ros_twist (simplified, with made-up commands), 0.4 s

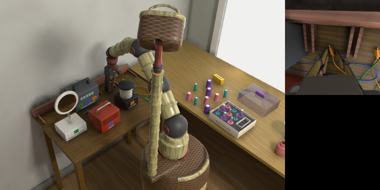R 728 -11 803, -3 15 -99, 23 -96 -15, 35. Base. Camera -783 827 2221, 61 -45 -65, -58 -81 2

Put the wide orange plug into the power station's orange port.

twist: {linear: {x: -0.010, y: 0.014, z: 0.022}, angular: {x: -0.54, y: -0.19, z: 0.25}}
gripper: {position: 0.036}
cmd_vel: {linear: {x: 0.000, y: 0.000}, angular: {z: 0.000}}
